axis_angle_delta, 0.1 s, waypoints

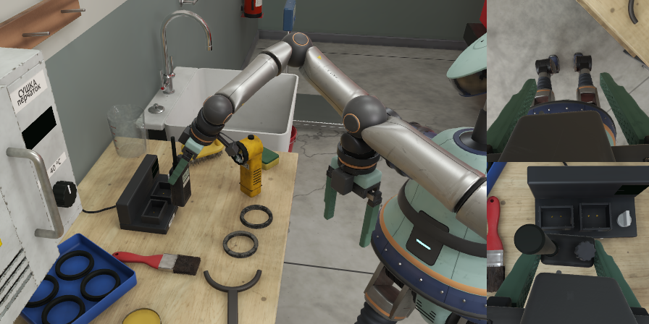R 445 -526 165, 31 -39 -87, -78 -62 0, 58. L 345 -47 282, 0 0 -100, 0 -100 0, 80. Camera 868 371 868, -47 -67 -57, -82 57 0

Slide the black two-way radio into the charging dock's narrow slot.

right position: 1.4 0.3 -0.1; rotation: -0.03 -0.02 1.00 6.2; gripper: 4.7
left position: 0.0 0.0 0.0
